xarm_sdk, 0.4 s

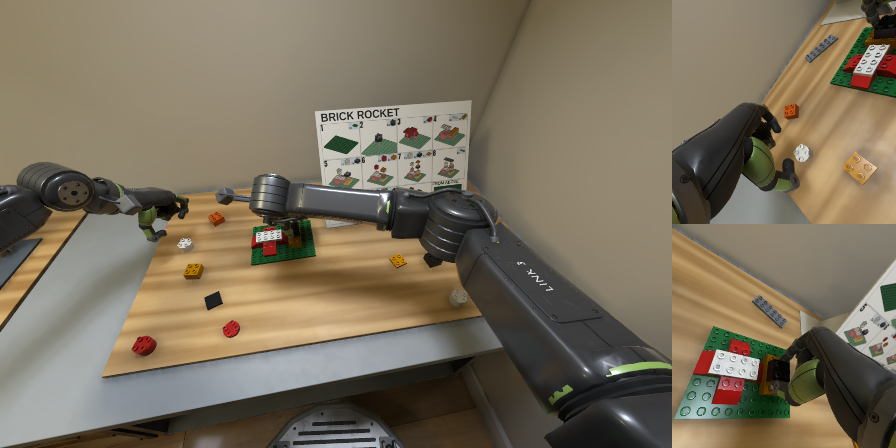R 540 93 62, 2 0 -100, 99 -17 2, 16, tips 16 26 124, 16 68 125, 7 45 63, -10 43 56, -22 42 51. L 521 371 91, 0 0 -100, -94 34 0, 27, tips 16 -18 106, 16 -77 108, 6 -44 74, -10 -40 66, -22 -39 59. Base. Head -2 46. Camera 103 0 525, 69 -2 -72, -3 -100 0
right.set_servo_cartesian([540.3, 93.3, 61.6, 178.8, 0.0, 80.3])
right.set_gripper_position(139)
right.move_thumb(15.7, 25.7, 123.9)
right.move_index(15.9, 67.7, 125.3)
right.move_middle(6.6, 45.2, 62.7)
right.move_ring(-10.4, 43.1, 55.7)
right.move_little(-22.1, 42.1, 51.1)
left.set_servo_cartesian([521.4, 371.0, 90.9, -179.8, 0.1, -109.8])
left.set_gripper_position(242)
left.move_thumb(16.4, -17.8, 106.3)
left.move_index(16.2, -76.6, 107.7)
left.move_middle(6.3, -43.6, 74.0)
left.move_ring(-9.8, -39.9, 66.1)
left.move_little(-21.7, -39.2, 59.5)
base.move(0.0, 0.0, 0.0)
head.move(-1.9, 45.9)

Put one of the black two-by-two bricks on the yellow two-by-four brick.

right.set_servo_cartesian([541.5, 91.8, 58.4, 178.9, 0.1, 80.5])
right.set_gripper_position(5)
right.move_thumb(17.5, 58.7, 110.9)
right.move_index(20.9, 33.6, 110.1)
right.move_middle(6.6, 44.8, 62.9)
right.move_ring(-10.1, 42.6, 55.6)
right.move_little(-21.4, 41.2, 50.7)
left.set_servo_cartesian([521.4, 371.1, 90.7, -179.8, 0.2, -109.8])
left.set_gripper_position(244)
left.move_thumb(16.4, -17.7, 106.1)
left.move_index(16.2, -76.7, 107.6)
left.move_middle(6.4, -43.3, 73.8)
left.move_little(-21.5, -39.2, 59.5)
